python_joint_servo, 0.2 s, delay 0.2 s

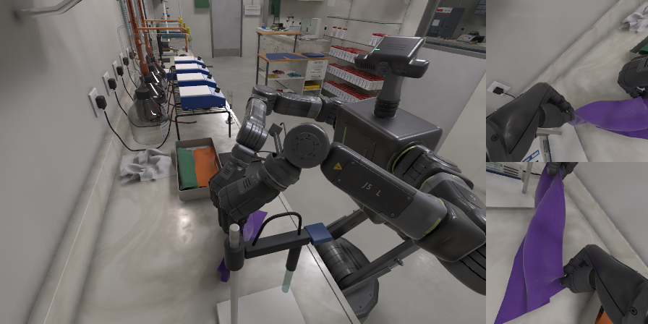R joints 109 8 -93 77 -104 64 -134, 581 91 47, -1 0 -100, 88 48 -1, 0, tips 14 37 125, 21 51 126, 4 48 126, -13 47 122, -28 49 110. L joints 117 48 -84 89 80 -79 37, 595 253 167, 3 0 -100, -100 8 -3, 0, tips 16 -40 126, 21 -54 127, 4 -49 126, -13 -48 122, -28 -49 110. Torso joints 207. Base. Camera 675 561 547, -23 -79 -57, -96 26 2
right.servo_j([1.903, 0.136, -1.630, 1.345, -1.817, 1.111, -2.331])
right.gripper.move(0.000)
right.move_thumb(0.014, 0.037, 0.125)
right.move_index(0.021, 0.051, 0.126)
right.move_middle(0.004, 0.048, 0.126)
right.move_ring(-0.013, 0.047, 0.122)
right.move_little(-0.028, 0.049, 0.110)
left.servo_j([2.039, 0.845, -1.466, 1.550, 1.391, -1.385, 0.638])
left.gripper.move(0.000)
left.move_thumb(0.016, -0.040, 0.126)
left.move_index(0.021, -0.054, 0.127)
left.move_middle(0.004, -0.049, 0.126)
left.move_ring(-0.013, -0.048, 0.122)
left.move_little(-0.028, -0.049, 0.110)
torso.move(0.207)
base.move(0.000, 0.000, 0.000)

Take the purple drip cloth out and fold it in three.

right.servo_j([1.955, 0.143, -1.612, 1.345, -1.793, 1.176, -2.284])
right.move_thumb(0.016, 0.053, 0.120)
right.move_index(0.020, 0.041, 0.122)
right.move_middle(0.005, 0.044, 0.123)
right.move_little(-0.028, 0.050, 0.110)
left.servo_j([2.054, 0.843, -1.454, 1.542, 1.408, -1.405, 0.622])
left.move_thumb(0.016, -0.057, 0.120)
left.move_index(0.021, -0.043, 0.122)
left.move_middle(0.004, -0.044, 0.124)
left.move_ring(-0.013, -0.047, 0.122)
